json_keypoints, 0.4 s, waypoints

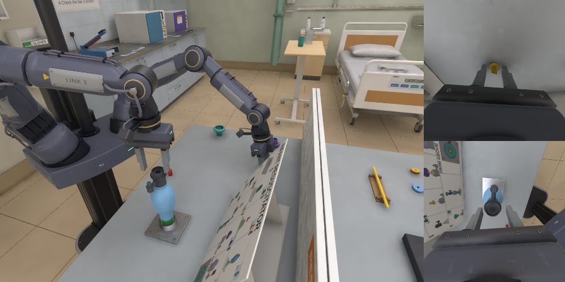R 538 -91 239, 0 -1 -100, -88 -47 1, 53. L 664 334 22, 21 1 -98, -6 100 0, 34. Base. Camera 967 -387 625, -53 66 -53, 80 60 -3
{"right": {"points": [537.6, -88.9, 359.0, 569.7, -73.5, 238.8, 505.6, -107.6, 239.2]}, "left": {"points": [639.7, 332.4, 139.4, 662.7, 360.7, 22.0, 666.1, 306.8, 22.1]}, "base": [0.0, 0.0, 0.000]}

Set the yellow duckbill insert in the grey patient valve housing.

{"right": {"points": [509.9, -122.4, 386.2, 545.0, -117.5, 266.0, 473.6, -130.7, 266.5]}, "left": {"points": [638.7, 332.3, 139.4, 663.2, 348.4, 22.1, 664.8, 318.9, 22.1]}, "base": [0.2, -0.3, 0.000]}
